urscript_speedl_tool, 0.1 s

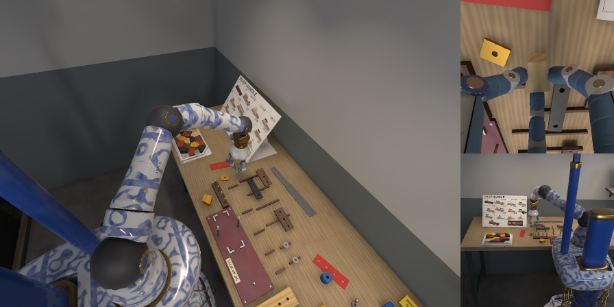R 68 766 622, 0 100 0, 99 0 -13, 22, tips 0 -19 146, 18 10 146, -15 8 146. Base. Camera 842, 3 74 68, 100 -4 0

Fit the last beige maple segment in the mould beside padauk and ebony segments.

speedl(in_tool([0.110, -0.228, -0.003, 0.00, 0.00, 0.00]), a=5)
rq_move(242)
set_thumb([0.000, 0.000, 0.000])
set_index([0.000, 0.000, 0.000])
set_middle([0.000, 0.000, 0.000])
set_base([0.000, 0.000, 0.00])
